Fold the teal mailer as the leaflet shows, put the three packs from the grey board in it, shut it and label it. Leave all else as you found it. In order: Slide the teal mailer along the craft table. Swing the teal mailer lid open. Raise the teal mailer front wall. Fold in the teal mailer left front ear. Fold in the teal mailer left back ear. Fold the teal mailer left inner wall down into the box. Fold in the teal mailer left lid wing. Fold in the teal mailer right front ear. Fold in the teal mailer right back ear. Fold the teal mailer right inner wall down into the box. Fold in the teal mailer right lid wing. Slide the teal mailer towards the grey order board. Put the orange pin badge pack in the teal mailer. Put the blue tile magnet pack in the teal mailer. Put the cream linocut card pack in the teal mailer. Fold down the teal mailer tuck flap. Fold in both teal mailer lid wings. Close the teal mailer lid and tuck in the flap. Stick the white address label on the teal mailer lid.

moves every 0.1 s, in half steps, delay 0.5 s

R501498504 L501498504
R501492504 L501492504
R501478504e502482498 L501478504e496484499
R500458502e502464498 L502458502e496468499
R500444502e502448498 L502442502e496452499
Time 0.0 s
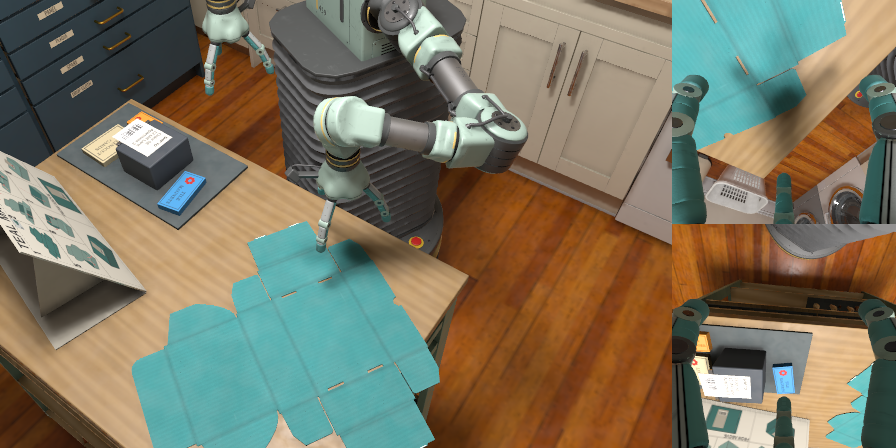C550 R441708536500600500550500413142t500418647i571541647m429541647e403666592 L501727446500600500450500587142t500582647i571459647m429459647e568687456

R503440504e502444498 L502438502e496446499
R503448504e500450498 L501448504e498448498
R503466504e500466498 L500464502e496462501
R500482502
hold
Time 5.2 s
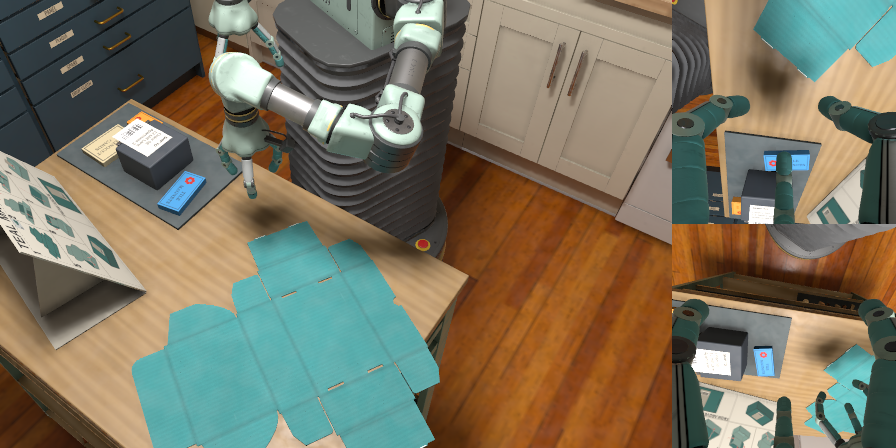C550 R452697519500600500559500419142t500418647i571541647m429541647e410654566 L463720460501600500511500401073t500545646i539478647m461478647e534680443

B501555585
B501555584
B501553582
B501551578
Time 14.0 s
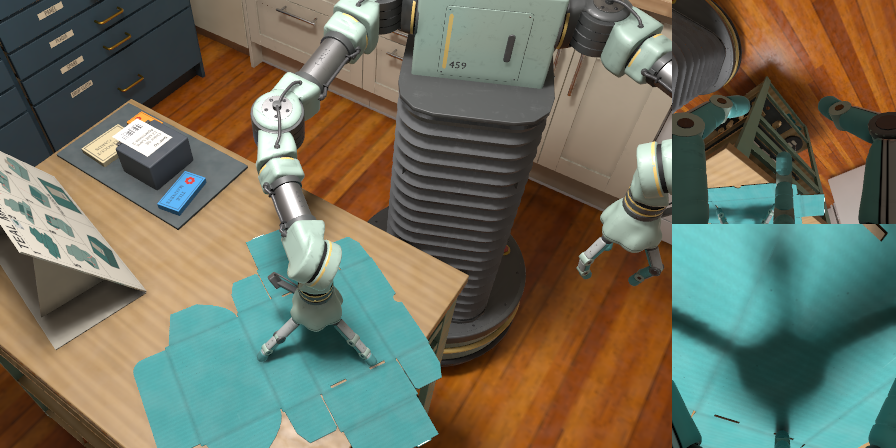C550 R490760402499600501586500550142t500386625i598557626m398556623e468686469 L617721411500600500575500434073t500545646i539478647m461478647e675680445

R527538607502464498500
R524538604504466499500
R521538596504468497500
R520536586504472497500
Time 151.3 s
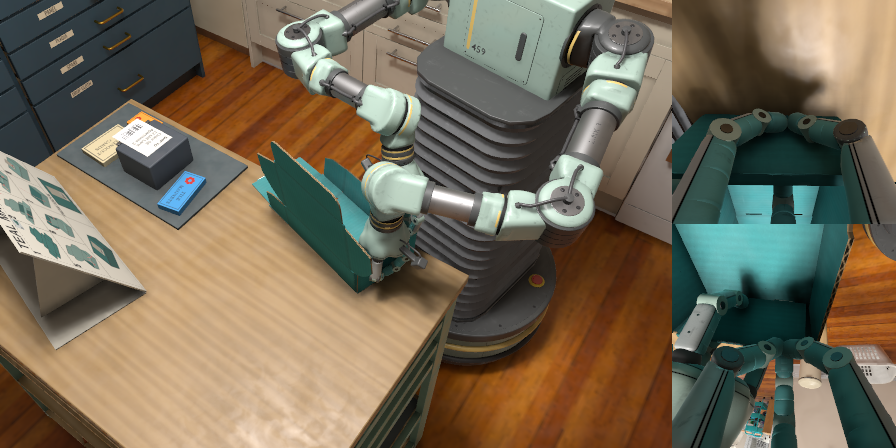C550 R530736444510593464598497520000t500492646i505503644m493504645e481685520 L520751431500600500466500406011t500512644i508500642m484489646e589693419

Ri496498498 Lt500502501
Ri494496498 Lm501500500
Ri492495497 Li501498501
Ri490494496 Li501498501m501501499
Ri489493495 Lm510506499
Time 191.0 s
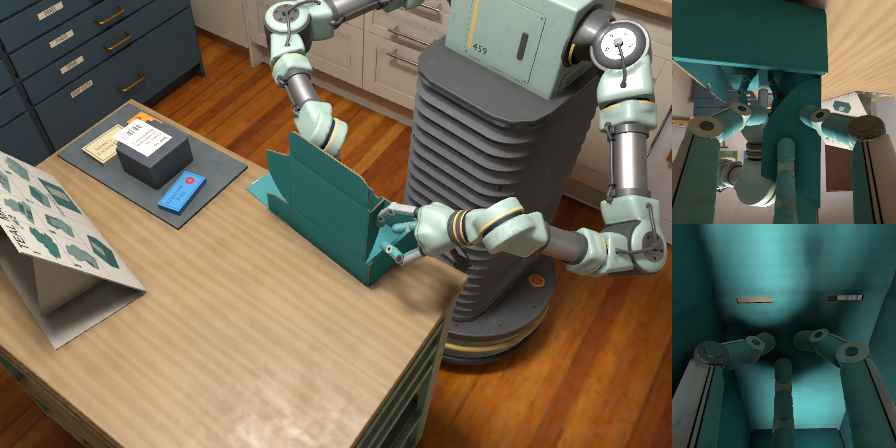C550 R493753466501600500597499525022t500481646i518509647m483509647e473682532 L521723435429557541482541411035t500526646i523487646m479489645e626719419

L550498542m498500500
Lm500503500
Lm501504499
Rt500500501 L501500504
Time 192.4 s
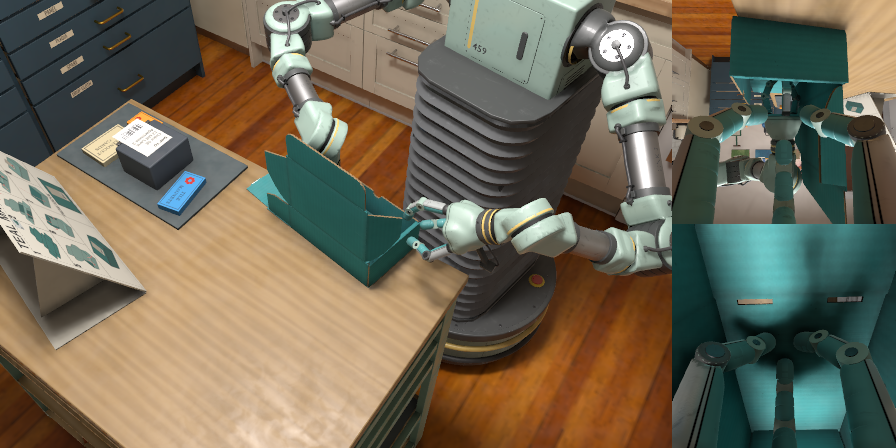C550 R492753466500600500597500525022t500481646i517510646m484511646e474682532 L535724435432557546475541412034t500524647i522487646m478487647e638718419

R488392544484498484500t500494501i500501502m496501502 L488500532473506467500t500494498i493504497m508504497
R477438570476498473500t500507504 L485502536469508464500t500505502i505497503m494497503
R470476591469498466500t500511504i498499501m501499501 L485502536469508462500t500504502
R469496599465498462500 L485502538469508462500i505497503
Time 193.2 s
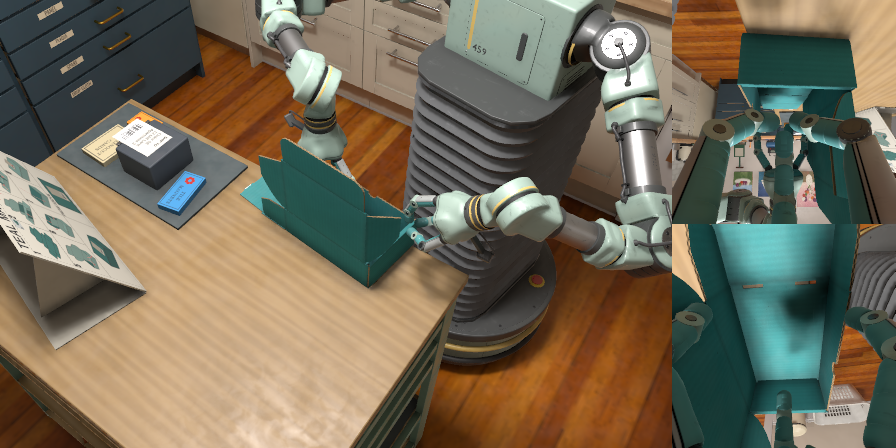C550 R491728473509599491596494526123t500427645i559534647m441534647e466670549 L534725439445573540477533408014t500516645i513493644m488493645e628709414

R479504569474500473500 L487504536469508462500
R489500540 L486504534469508462500
L480508531469508462500
L471514522469506464500
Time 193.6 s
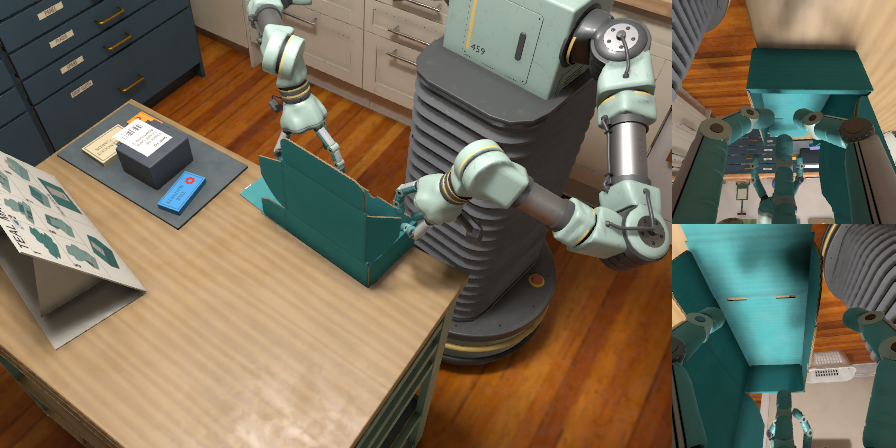C550 R487728488529592472593480530119t500432647i558534647m442534647e463680577 L532726445464589528478522405022t500519646i517490647m484491646e615698412

L446528501476506471500
L425542480483504482500
R502498502 L423564468
L437584470
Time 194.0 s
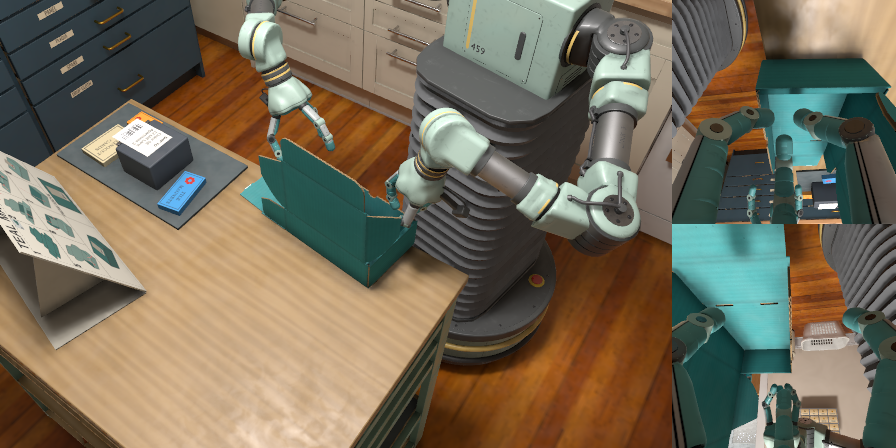C550 R484729498541582460590471533119t500432647i558534647m442534647e465684592 L530728450484598514477510403022t500519646i517490647m483491646e598687414

L465600481
L485606490e491576521
L497586496
L502562500
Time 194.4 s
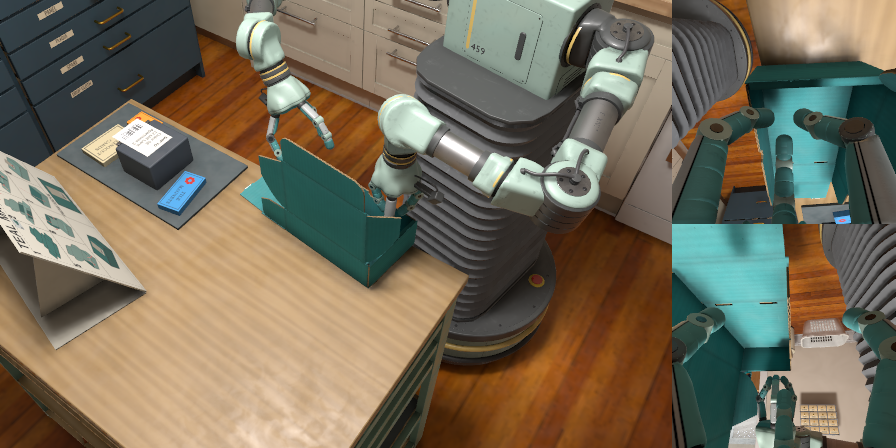C550 R484729498541582460590471533119t500432647i558534647m442534647e465684592 L520734449500600501475501403022t500519646i517490647m483491646e584682420

L502538502
L502528502
L502520502
hold
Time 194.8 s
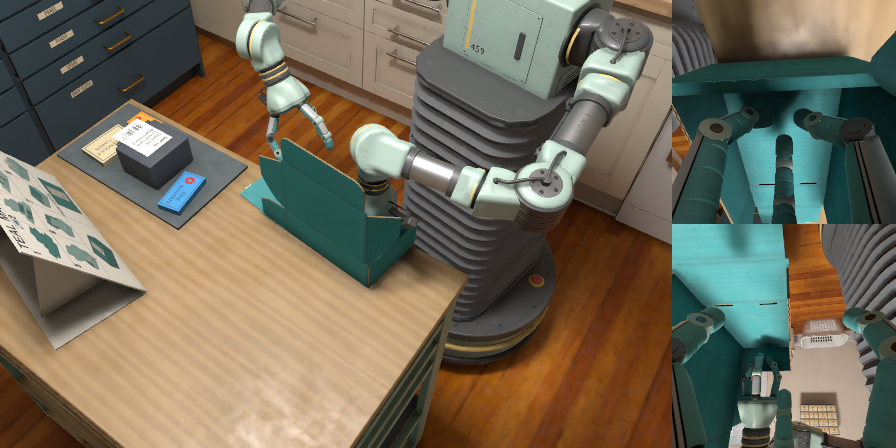C550 R484729498541582460590471533119t500432647i558534647m442534647e465684592 L515748446500600500475501403022t500519646i517490647m483491646e581692423

hold
hold
Lt500497499i496502498m504502498
R502498498 Lt500494497i491505496m509505496
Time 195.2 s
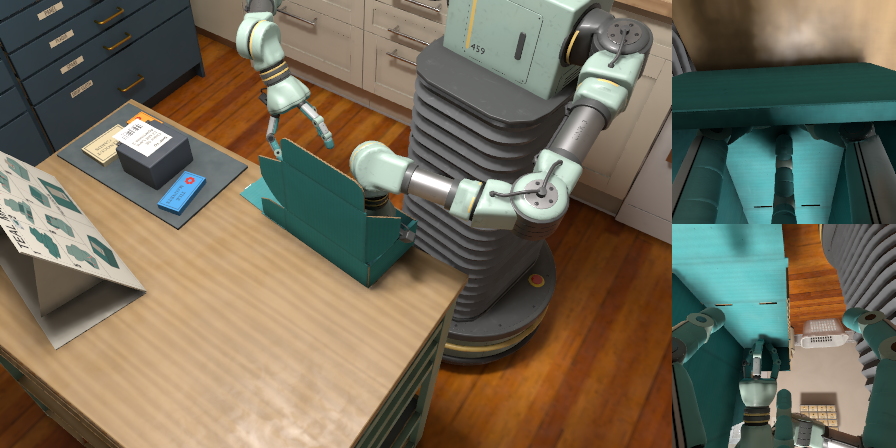C550 R484729498541582460590471533119t500432647i558534647m442534647e465684592 L515754446499600500475500403022t500519646i516491646m484491646e582695424

R503500495 Lt500491497i488507495m512507495
L505516503t500491496i488507494m511507494
Lt500494498
Lt500510506i510494505m490494505
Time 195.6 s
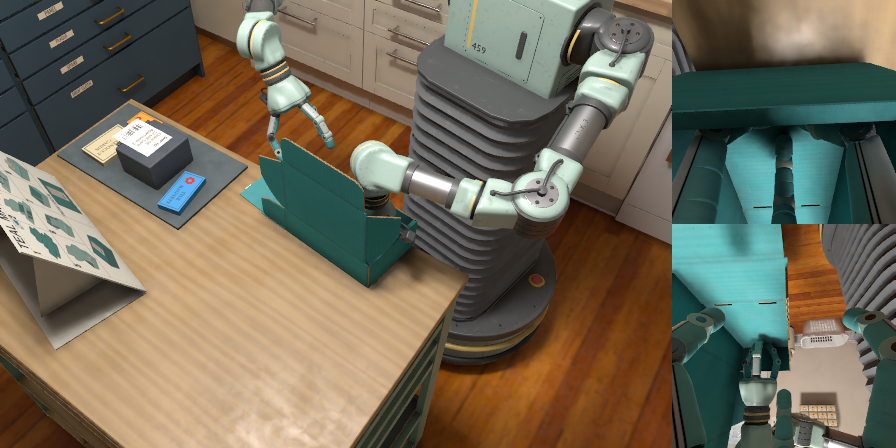C550 R484729498541582460590471533119t500432647i558534647m442534647e465684591 L515754446499600500475500403022t500519646i517490646m484491646e582695424

Lt500513508
L507508505502500498500t500515508
Lt500515507i509495505m491494505
Lt500516506i508495504m492495504
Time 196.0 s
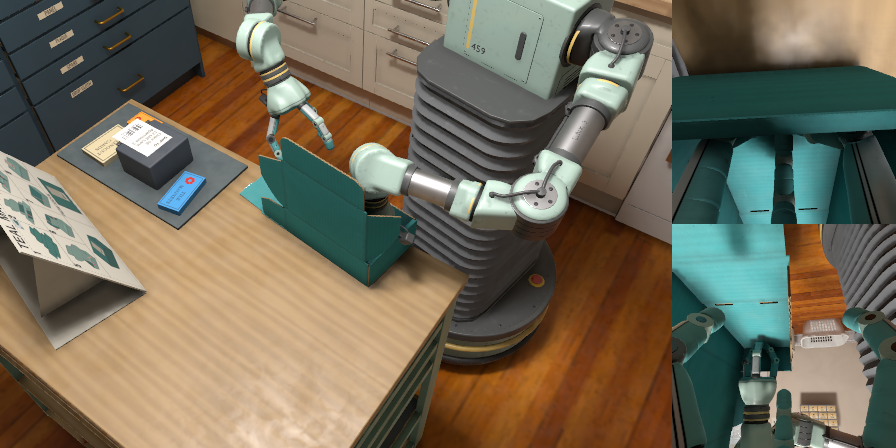C550 R484729498541582460590471533119t500432647i558534647m442534647e465684591 L514755446499600499475499403000t500509641i506497641m494497641e582696424

L502500498500500500500t500516506i508495504m492494504
L502500498t500517506i508494504m491494504
Lt500516506i508495504m492494504
Lt500513504
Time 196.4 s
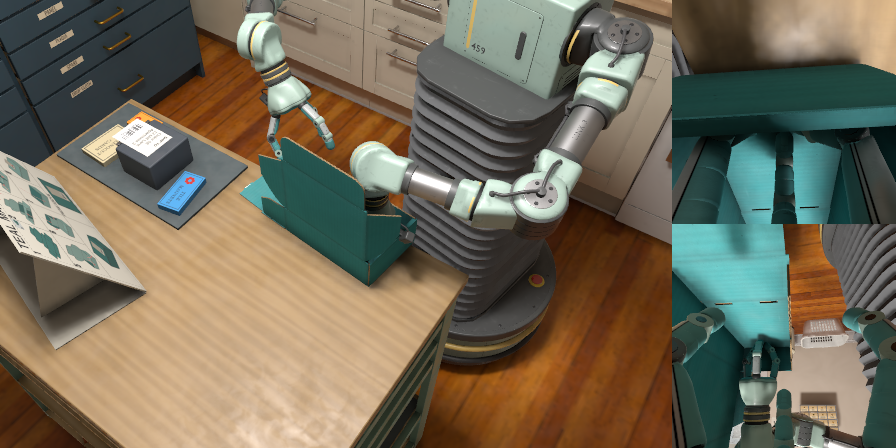C550 R484729498541582460590471533119t500432647i558534647m442534647e465684591 L514754447499600499475499403011t500513644i512493644m488494644e581696424

Li505497502
Lt500509502i504498501m497498501
R504496497 L508512497t500507502i503498501m497499501
R503494495 L514518496504498497500t500505501m498500500
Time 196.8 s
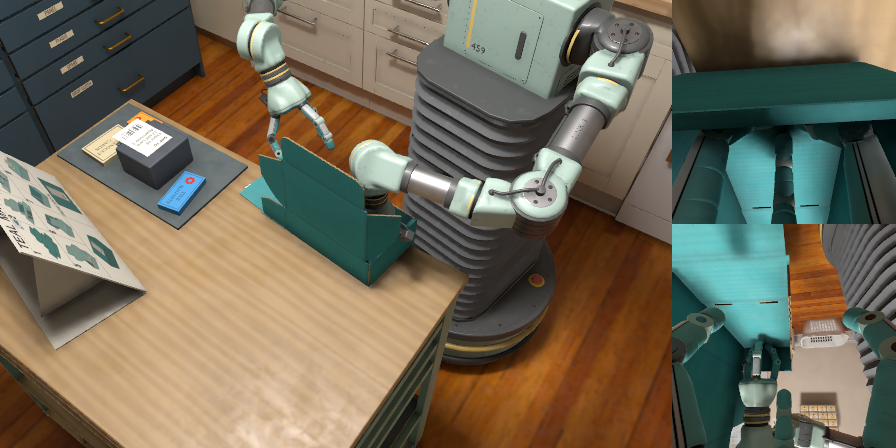C550 R484729498541582460590471533119t500432647i558534647m442534647e465684591 L514753447499600499475499403026t500521648i517490647m482489647e581695424

L516520496t500504501i502499501
Lt500503500i501500500m499501499
Lt500502500m500501499
Lt500500501m501502499
Lt500499501i501501501m503502500
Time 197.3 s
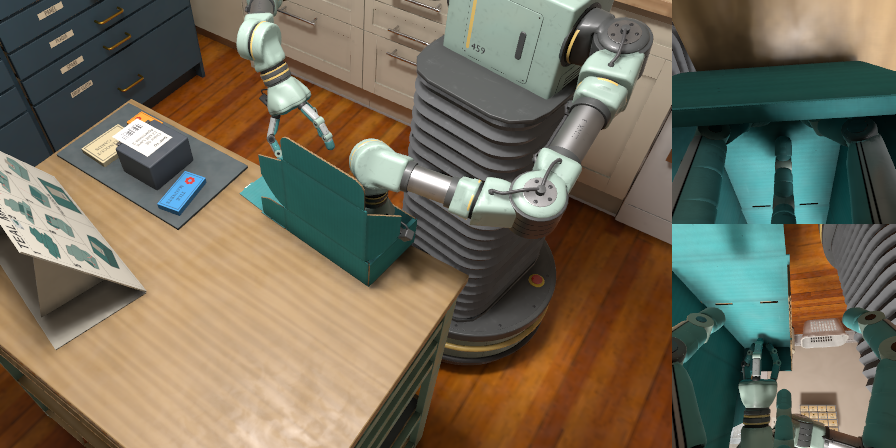C550 R484729498541582460590471533119t500432647i558534647m442534647e465684591 L514753447499600499475499403030t500524649i519489648m481488648e581695424

Lt500499501m503502500
Lt500498501
Lt500498500i501503500m502501499
R504496499 Lt500497500
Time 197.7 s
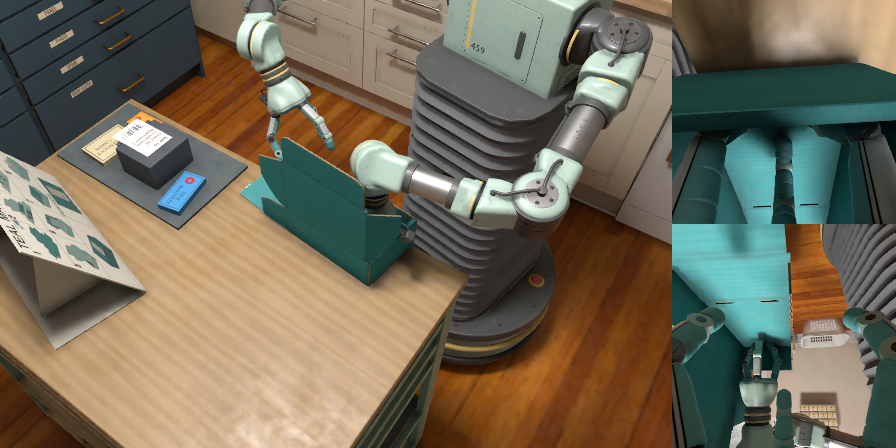C550 R484729497541582460590471533119t500432647i558534647m442534647e464684591 L514753446499600500475499403029t500524647i518488647m480489647e582695424

Li502504501m501500500
Lt500497499i502504500
Lt500497500i502504501
L510518503
Lt500497500
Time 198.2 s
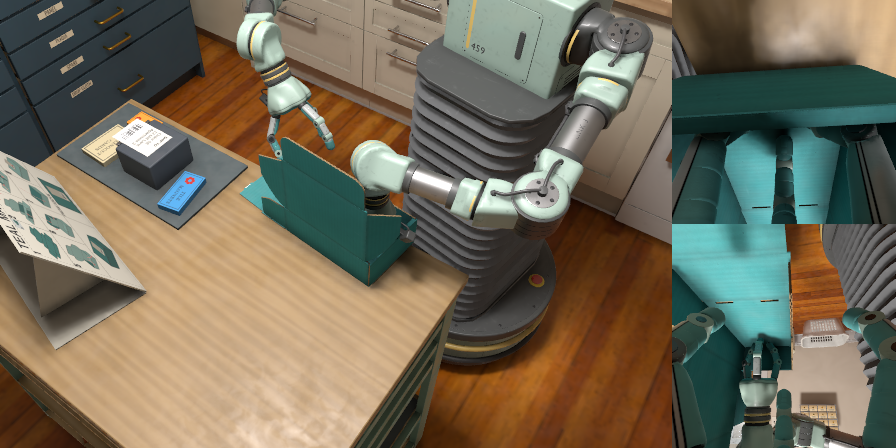C550 R484729497541582460590471533119t500432647i558534647m442534647e464684591 L515753446499600499475499403025t500522647i517489647m483491646e582695424

Lt500496500
Lt500496499
hold
L510520503t500496499
Lt500496499i502501501m501500500
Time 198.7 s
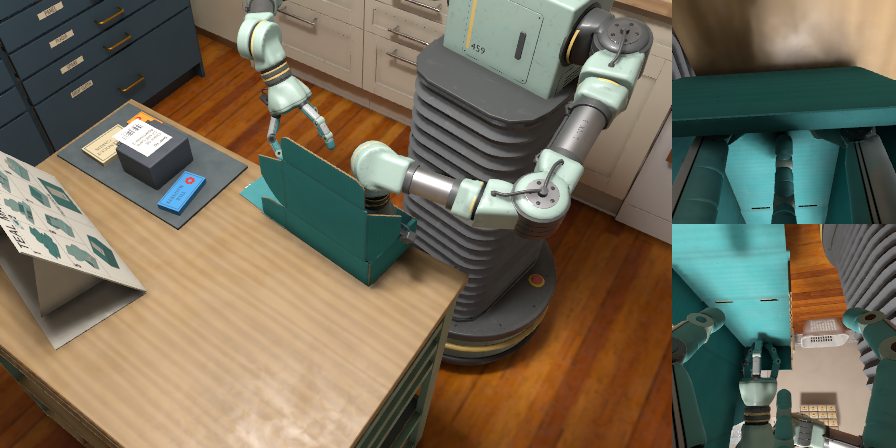C550 R484729497541582460590471533119t500432647i558534647m442534647e464684591 L515753446499600499476499403022t500520647i516492646m483491647e582695424

hold
Li502500501
hold
Lt500498499
Li503499501
Lm502499500
Ri499499500m501499500 L508518501
R501516494493498493500t500509500i491495500m508495500 Lt500501500i503497502
R500544486483496482500t500511500i490494500m510494500 L508518501m502498501
R499570480474492473500t500510500i490494500m510494500 Lt500502501i503496502m502497501
R498582474469492468500t500507500i490494500m510494500 L508520501
R489568467474494473500i496497500m508495500 Lt500502501i503495503
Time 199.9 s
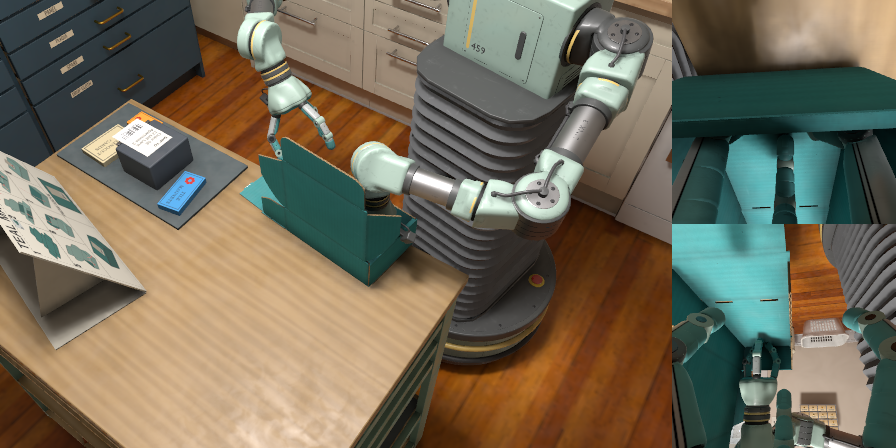C550 R484729497541582460590471533119t500432647i558534647m442534647e464684591 L515754446499600500476500403020t500517646i516493646m483492646e582695424

R478542457484496484500t500504500i496498500m504498500 Lt500503501
R470516446t500506500i497498500m503498500 Lt500503502m503496501
R472502439t500501500i493496499m506497499 Lt500504502i503494503
R483498436t500512499i478488496m521488496
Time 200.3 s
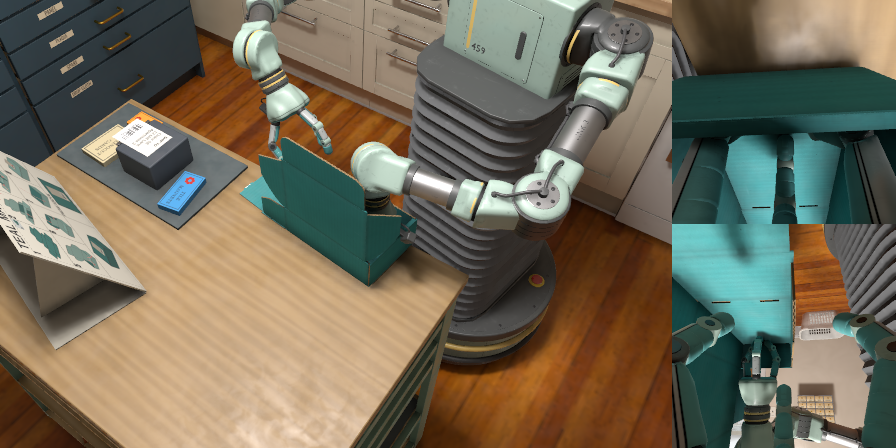C550 R484735495550574455586466539096t500443647i548528647m451528647e466692591 L515754446499600501476500403020t500517646i516493646m483492646e582695424

R499498434t500522496i465480489m534481488 Lt500505502i503493503
R520498437t500498500i501501501m496503501
R537498443t500494501i514508503 Lt500506502m501496501
R550498449i525515505 Li503492504m501496502
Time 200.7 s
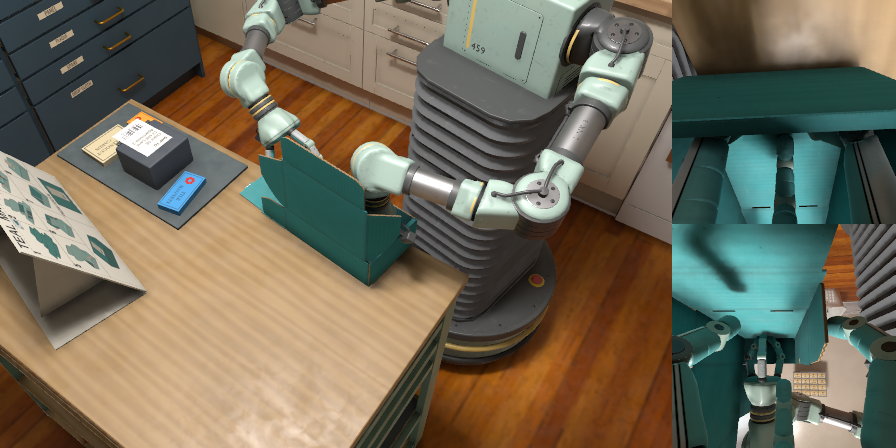C550 R481742488558564450581462544084t500449647i544525647m457524647e466698584 L515754446499600501476500403020t500517646i516493646m483492646e582695424

R554498452i518511501 Lt500507503
R526498480i511507500m496502500
R480498519 Li503491503
R437498555i502503500 L508520501t500506502i504491503m500496501
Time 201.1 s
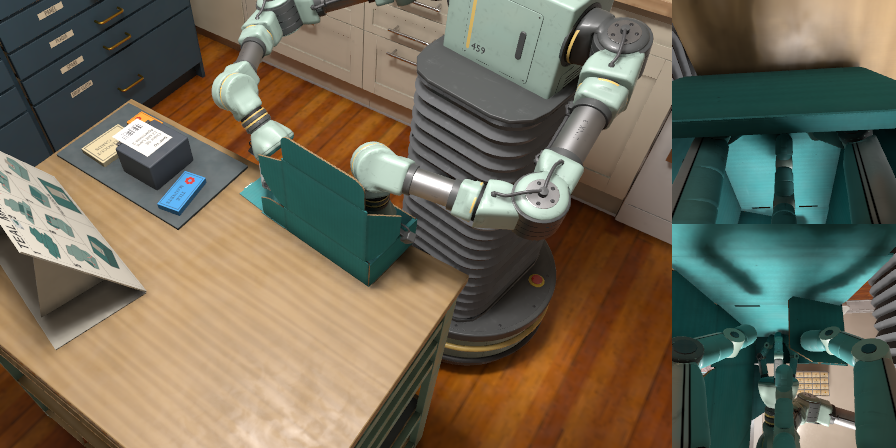C550 R481742479558564450581462544050t500459646i526515644m476514643e466699575 L515754446499600500476500403019t500517646i516492646m484491646e582695424

R413498574i499502500 Li504491503m500496501
R406498569i494498500 Li504490503
R402498552i493496500 Lt500506502m499496501
R405496515i493495500
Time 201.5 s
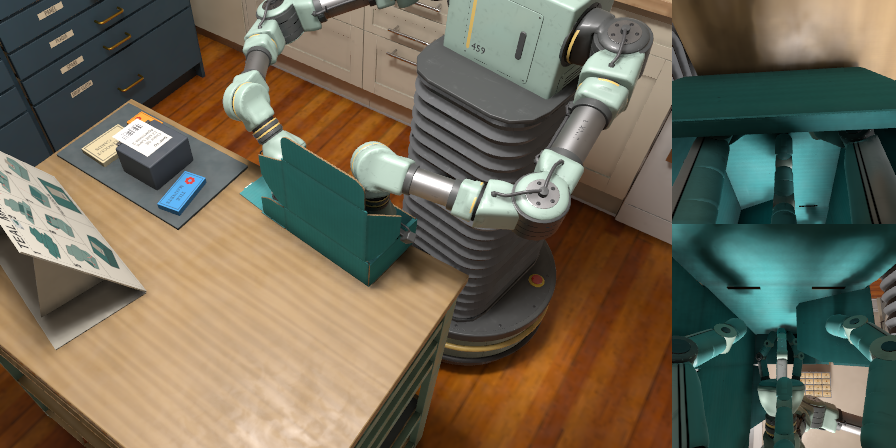C550 R486742473558565450581462544085t500452647i549527647m459524647e467700571 L515753446499600500476500403020t500518646i516492646m484491647e582695424

R414498473
R449498450 Lt500506502i505489503
R491496447
R528498456 Lm499496502
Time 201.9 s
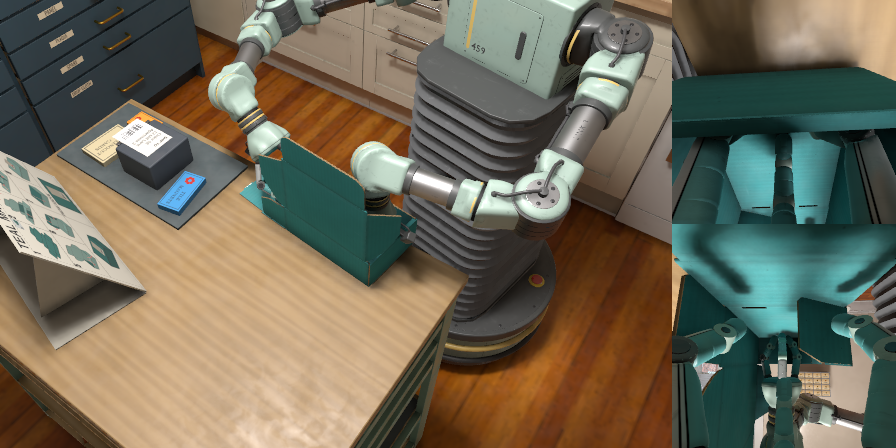C550 R472742484558564450581462544083t500452647i546527647m459524647e466697578 L515753446499600500476500403021t500519646i516492646m484491647e582695424

R547496463
R554498485 Lm498497502
R554498509 L508518503i505490504
R552498527
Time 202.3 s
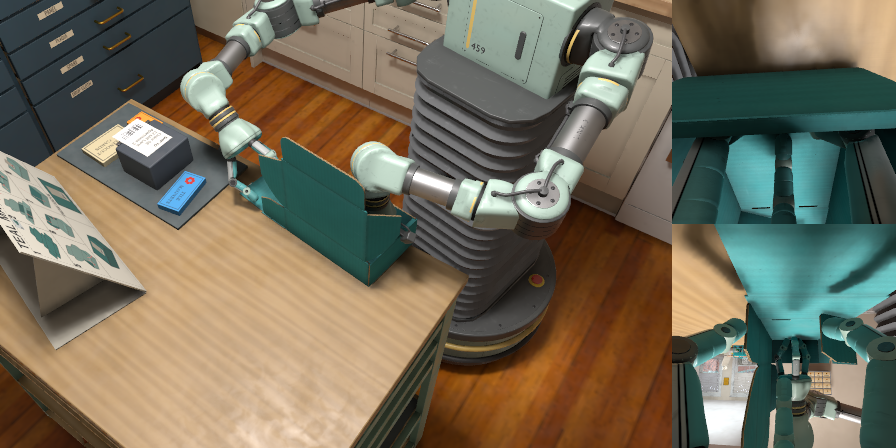C550 R461742480558564450581462544079t500452647i542524647m459524647e466695567 L515753446499600500476500403021t500519646i516491646m484490646e582695424

R555498535
R560498524 Li506490504
R564498507
R563498487t500502500 Lm497497502
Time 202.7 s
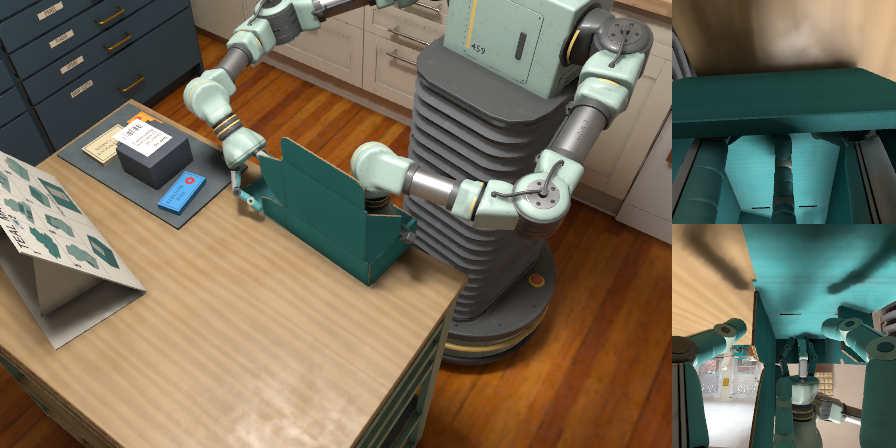C550 R469742476558565450581462544079t500452647i541524647m459524647e466697568 L515753446499600500476500403022t500519646i516490646m484490646e582695424

R559498472
R555498462
R555498456t500502500 Lt500504502i507490504
R556498454
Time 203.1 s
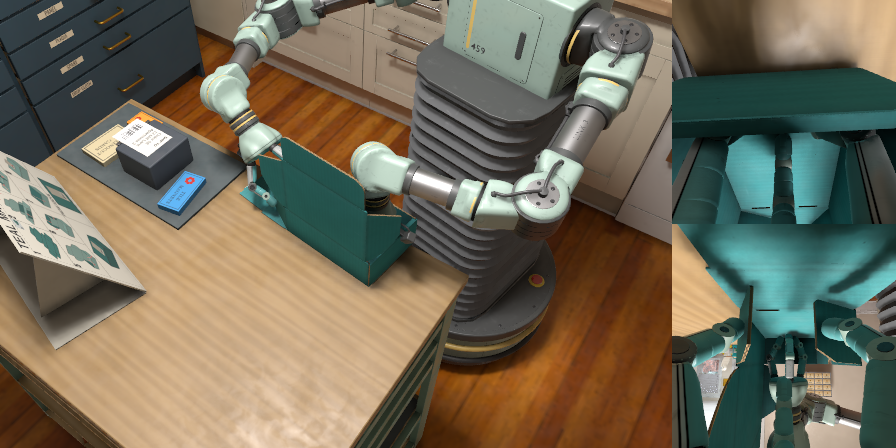C550 R477742480557565450581462544080t500451647i541524647m459524647e466698576 L515753446499600500476500403022t500520646i516490646m484490646e582695424

R554498454
R556498454
R553498456 Lm496497502
R526496480i499502500 Li508490504
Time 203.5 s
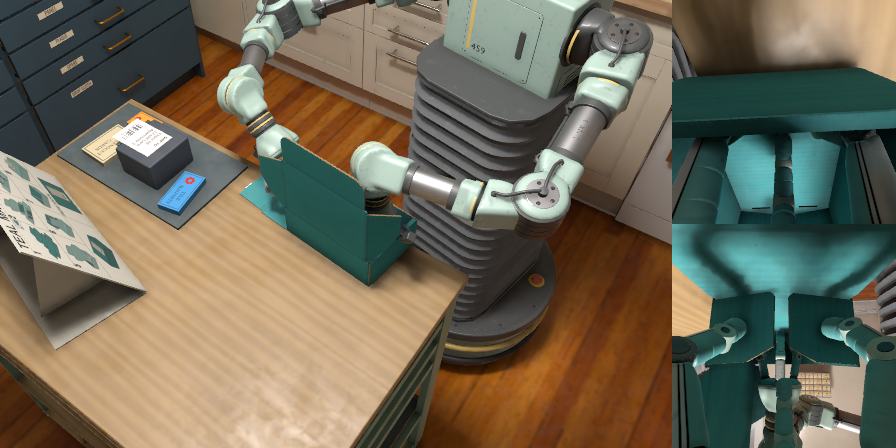C550 R484742476557565450581462544079t500452647i542523647m459524647e466700573 L515753446499600500476500403022t500520646i516490646m484490646e582695424

R488492514t500499499i499502499 Lt500504502m496498502
R451490543
R430488562i500502500 Li508491504
R424488567t500498500i501502500 Lt500504502
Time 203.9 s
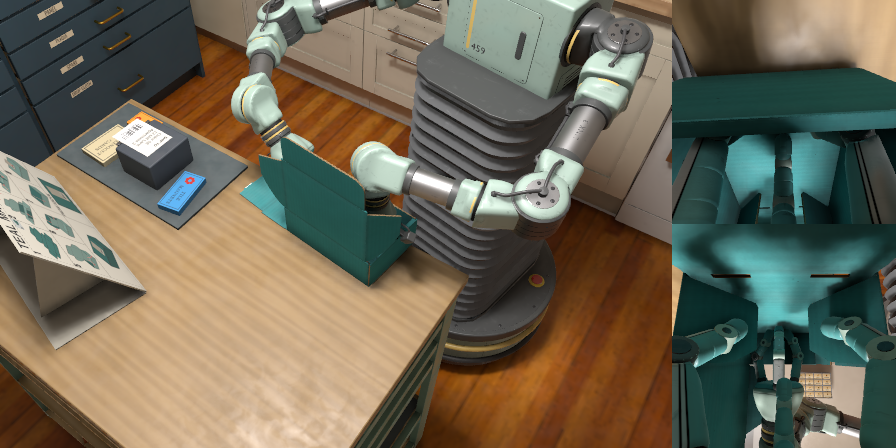C550 R493742469558565450581462544078t500454647i542523647m459524647e467701567 L515753446499600500476500403022t500519647i516490646m484490647e582695424

R424486567i501502500
R441488553t500499501i501500500 Li509491504m495498502
hold
R486496514500500500500 Lm495499502
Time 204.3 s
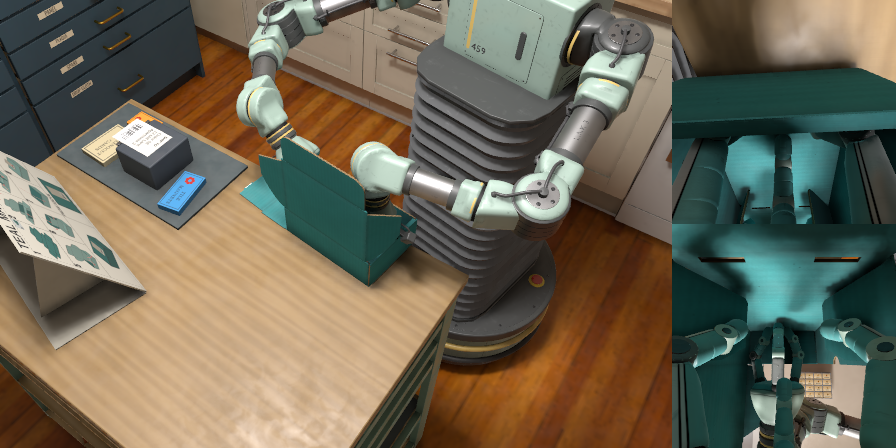C550 R491741471558565450581462544078t500453646i540523646m459524647e467700571 L515753446499600500476500403022t500519647i516490646m484490647e582695424

Ri500499500
R500498500
L508520503502500498500t500503502
Li510492504
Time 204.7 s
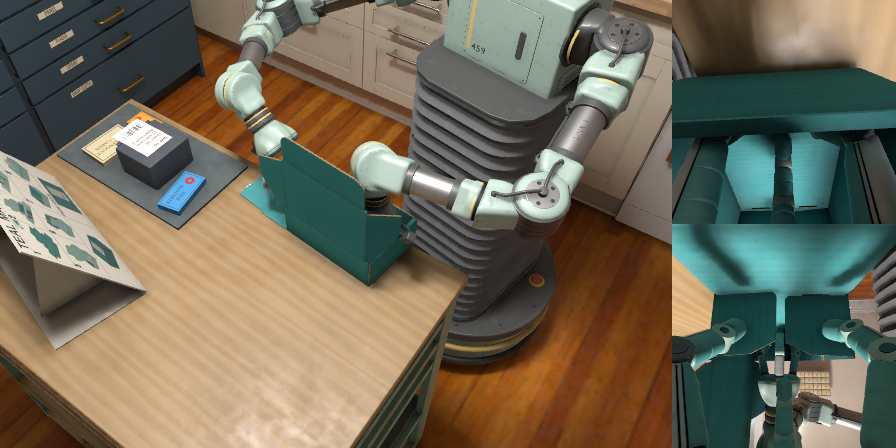C550 R479740481558564450581462544080t500452646i541525646m459524647e466697578 L515753446499600500476500403022t500519647i516490646m484490647e582695424

Rt500502500i499499500m501499500
R495500511493494505500t500510500i491495500m509495500 Lm494499502
R488502528482486515500t500512500i490494500m510494500 Lt500504501m494500502
R478502545473478522500t500512500i490494500m510494500
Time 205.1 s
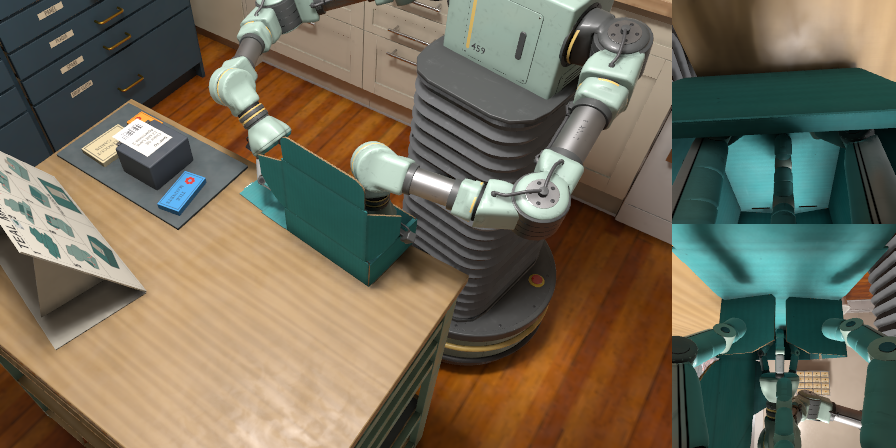C550 R478740482558564450581462544080t500452647i541524646m459524647e466697578 L515753446499600500475499403022t500519647i516490647m484490647e582695424

R475502554469472524500t500506499i493496499m507496499 Li510493504
R473504556467470527500t500501500i499500500m501499500 Lt500503501
R473504554467470527500t500506499i494496499m507496498
R471504554465472527500t500515495i483490494m518490493
R473504554465472527500t500501500i499499500m502499500 Lt500502501i511493504
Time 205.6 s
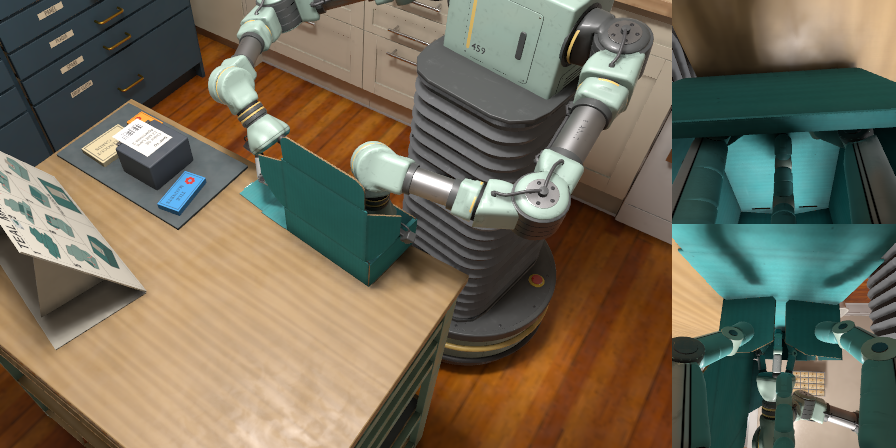C550 R476740486557564448580472553057t500464647i532518646m468518647e466697582 L515753446499600500475499403022t500519647i516490646m484490647e582695424

R471504556465472527500m496503501
R471506556467470527500m490506504
R471504556467470527500t500496501 Lm493499502
R473506556467470527500i502501501
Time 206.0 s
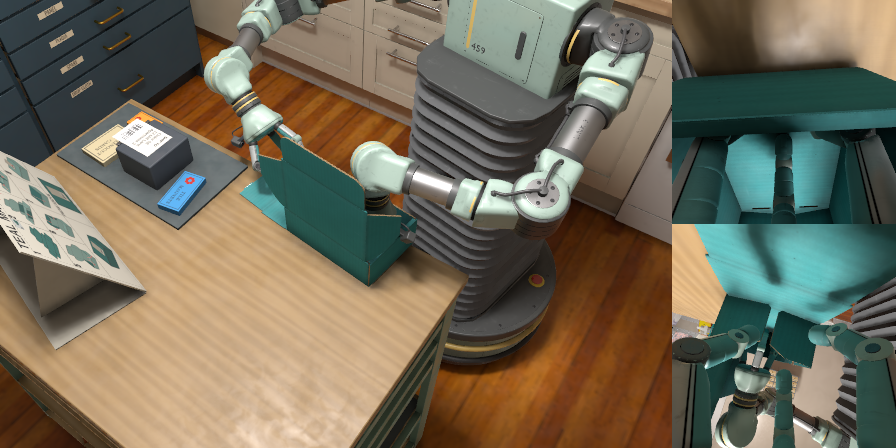C550 R472741493556563446574492567043t500470645i526515645m475514645e467697590 L515753446499600500475500403022t500520647i516490646m484490646e582695424

R473510554465470527500m499500500 Li511493505
R473518554467472527500 Lt500501501
R479540541472478520500
R487562526484486512500
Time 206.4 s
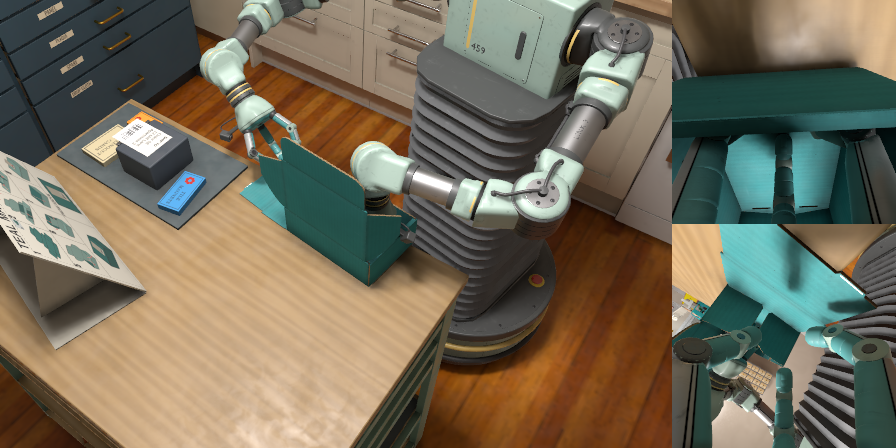C550 R467742502556560443562515577050t500467646i528516646m471517647e468697597 L515753446499600500475500403022t500520647i516490646m484490646e582695424

R505562503
R522542483 Lm495499502
R536518471 Li512493505
R544502464
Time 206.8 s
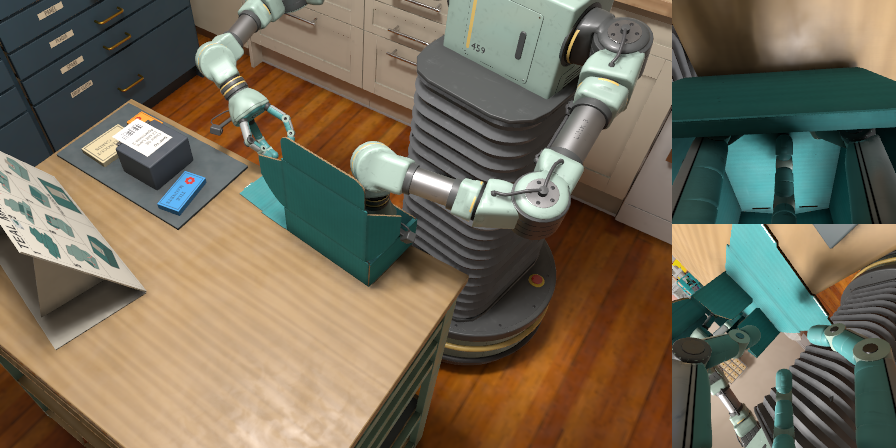C550 R463744511556558441546537581052t500466646i529517647m471517647e470698602 L515753446500600500475500403023t500520647i516490646m483491647e582695424

R538472469
R527434478 Lt500501501m496499502
R520402483
R524384481 Li512494504
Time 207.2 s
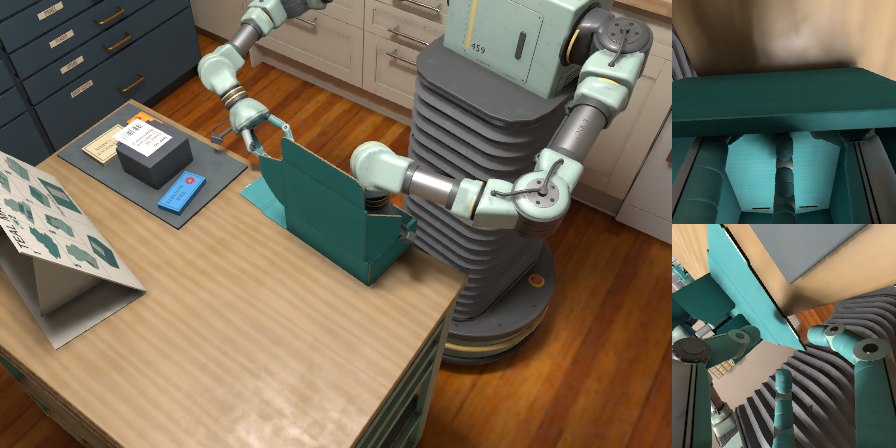C550 R464753510557557441543541581052t500466646i530517647m471517647e471702600 L515753446500600500475500403023t500519647i516490647m483491647e582695424

R535384473 L508520503
R544388464
R553396456491500493500i497499499e490476487 Li513494504m496499502
R558406452479500483500
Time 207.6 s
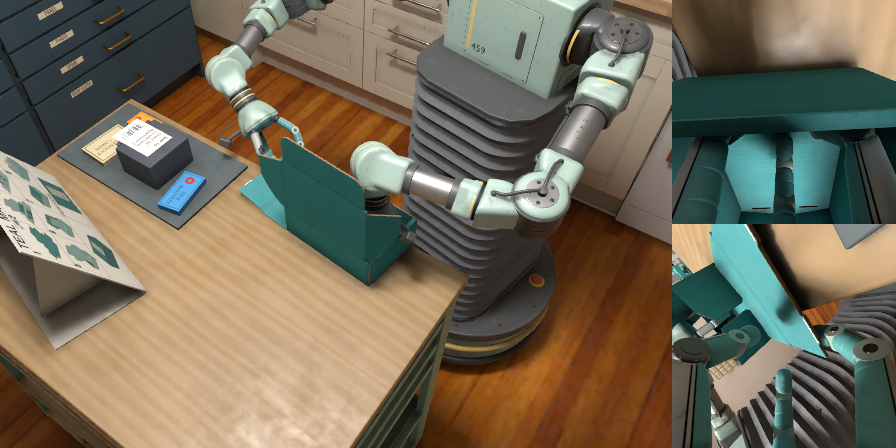C550 R469745506557557441543541581052t500466646i530517647m471517647e470700601 L515753446500600500475500403023t500519647i516490647m483491647e582695424

R560424451470500472500i496498499 Lt500501500m497499502
R558444454465500466500i496498499
R554462454467500462500 Lt500500501
R552476455472502457500 Lt500500501
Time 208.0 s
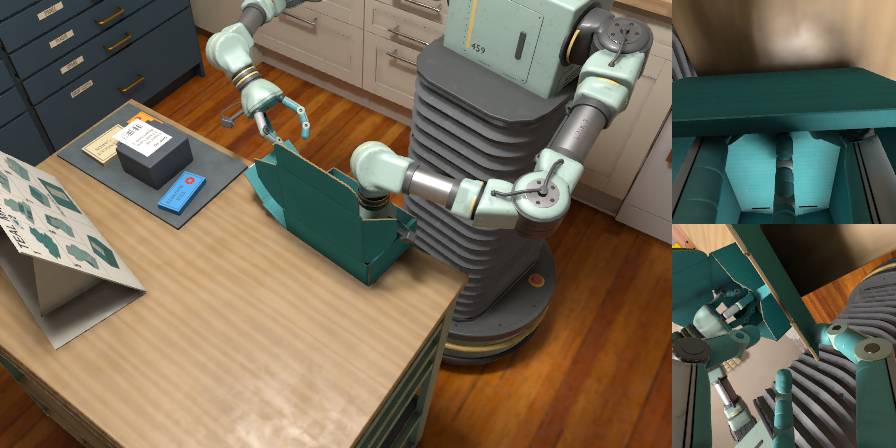C550 R475728501557557441543541580053t500466647i532518647m471517647e469694601 L515753446499600500476500403023t500519647i516490647m483491647e582695424

R548488453480502454500
R542498454489504451500 Li511495504
R533506457501504451500 Lt500500499
R525514462512502452500 Lt500500499
